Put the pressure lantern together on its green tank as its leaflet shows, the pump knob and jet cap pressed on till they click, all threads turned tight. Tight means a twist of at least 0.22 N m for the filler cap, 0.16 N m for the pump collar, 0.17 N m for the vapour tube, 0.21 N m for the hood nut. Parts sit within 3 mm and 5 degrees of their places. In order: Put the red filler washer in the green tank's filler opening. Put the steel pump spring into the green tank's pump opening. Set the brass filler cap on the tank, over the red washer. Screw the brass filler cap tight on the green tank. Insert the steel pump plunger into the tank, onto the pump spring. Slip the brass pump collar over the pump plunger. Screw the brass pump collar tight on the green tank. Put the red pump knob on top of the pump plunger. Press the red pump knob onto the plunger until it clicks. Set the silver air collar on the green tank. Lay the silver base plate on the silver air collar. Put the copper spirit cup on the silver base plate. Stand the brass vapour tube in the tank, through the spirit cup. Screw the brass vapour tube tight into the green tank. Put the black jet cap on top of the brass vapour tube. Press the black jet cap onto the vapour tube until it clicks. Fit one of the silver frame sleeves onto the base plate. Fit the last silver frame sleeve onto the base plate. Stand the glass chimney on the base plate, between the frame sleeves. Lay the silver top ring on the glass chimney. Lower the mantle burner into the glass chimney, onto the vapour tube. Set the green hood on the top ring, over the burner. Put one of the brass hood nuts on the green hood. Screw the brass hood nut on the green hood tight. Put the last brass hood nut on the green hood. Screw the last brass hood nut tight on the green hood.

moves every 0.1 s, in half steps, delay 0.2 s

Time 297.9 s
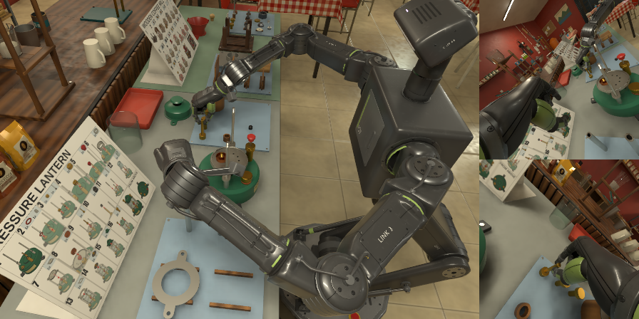C545 R473683480494600500400494495000t516537624i516557625m507544567r490540559l479540554e557626532 L471639381488592537529539413024t515480624i515426625m507456574r490460566l479461560e543628308

R502478502
R502476500m500501498r500501499
R502474498
R502472496e498484498
R503470492502498500500r499501499l500501499e496478494
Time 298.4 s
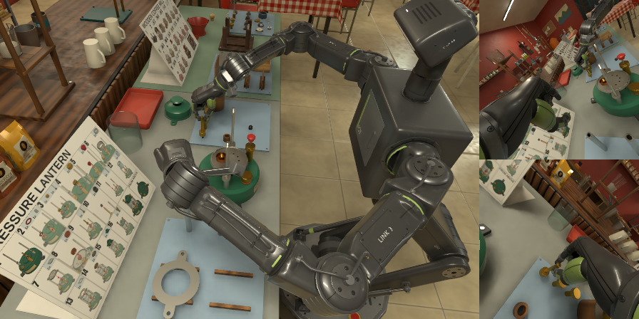C545 R473679480494600500400494495000t516537624i516557625m507544564r490541557l478541551e558624533 L471639381488592537529539413024t515480624i515426625m507456574r490460566l479461560e543628308

R503464486502496500500
R504462478500496500500
R501456462498494502500
R500466448500492500500
R499468440500492498500
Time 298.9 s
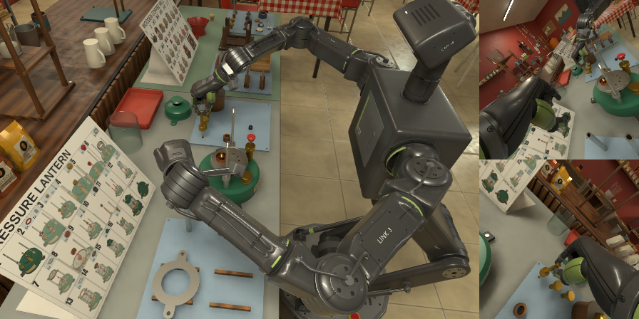C545 R473669476493600500401493493000t516537624i516557625m507545563r490542556l478542551e557619531 L471639381488592537529539413024t515480624i515426625m507456574r490460566l479461560e543628309

R503466436500492498500
R507464435500490500500
R511464437500490500500
R517464438500490500500e480478472
R523464440500490500500e484474475
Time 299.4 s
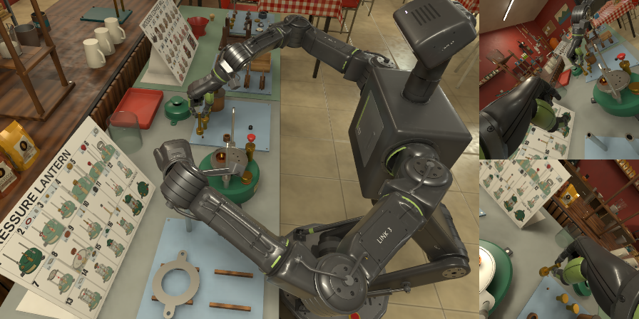C545 R473660460494600499401494484000t516537624i516557625m507545563r490542556l478542551e549615523 L471640381488592537529539413024t515480624i515426625m507456574r490460566l479461560e543628309

R529464443500490500500
R536468447500490500500
R542466450498490500500
R544464452498490500500
R544468456500492498500
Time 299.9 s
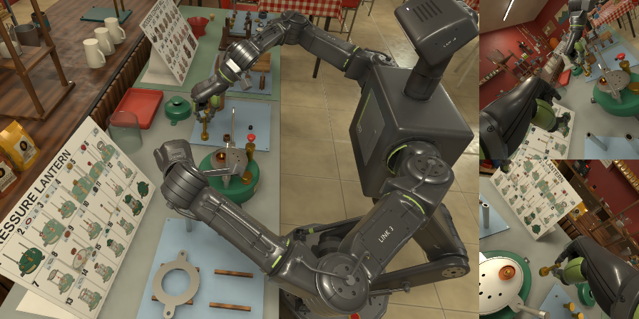C545 R479651443494600499403494475000t516537624i516557625m507545563r490542556l478542551e545609516 L471640381488592537529539413024t515480624i515426625m507456574r490460566l478461560e544627308

R541474460500492498500
R533488467500492500500
R528504476500494500500
R521514484
R513518491500498500500e498502496
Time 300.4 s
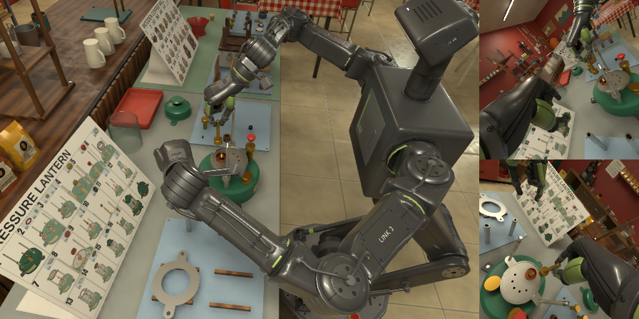C545 R489645432495600498405494468000t516537624i516557625m507545563r490542556l478542551e543605512 L471639381488592537529539413024t515480624i515426625m507456574r490460566l479461560e544627308

R508516495
R504512500
R502506502
hold
hold
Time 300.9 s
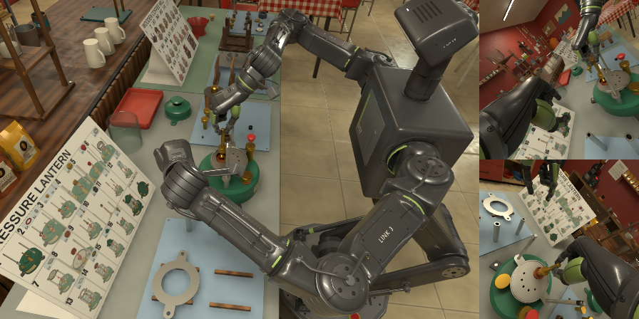C545 R493649428495600498406495465000t516537624i516557625m507545563r490542556l478542551e542606511 L471640381488592537529539413024t515480624i515426625m507456574r490460566l479461560e543628308

R502498502
hold
hold
hold
hold
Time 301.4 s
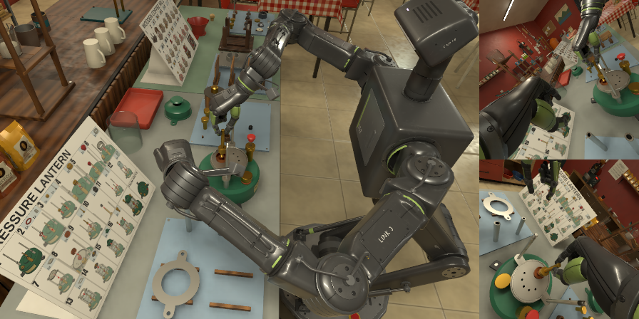C545 R493650428495600498406495466000t516537624i516557625m507545563r490542556l478542551e542606511 L471639381488592537529539413024t515480624i515426625m507456574r490460566l478461560e543628308

hold
R502496504
hold
hold
hold
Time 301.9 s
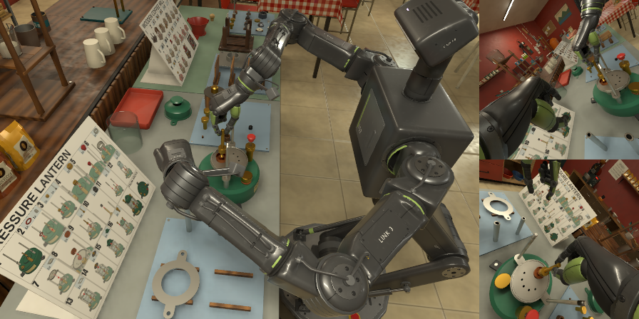C545 R493650428495600498406495466000t516537624i516557625m507545563r490542556l478542551e542606511 L471640381488592537529539413024t515480624i515426625m507456574r490460566l479461560e544628308

R500498500
R500498498
R500498498500500498500
hold
hold
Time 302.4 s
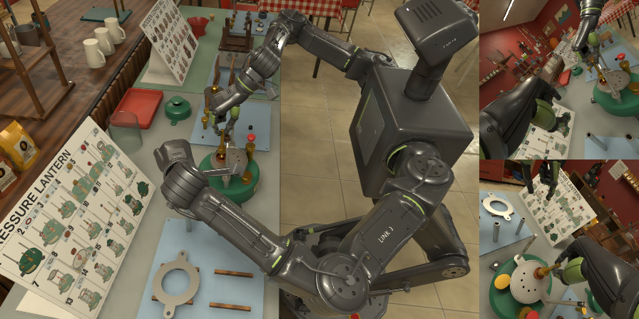C545 R492650428495600498406495465000t516537624i516557625m507545563r490542556l478542551e542606511 L471640381488592537529539413024t515480624i515426625m507456574r490460566l479461560e544628308

hold
hold
R504500502
R502502502
R502502502500500502500
R502502502
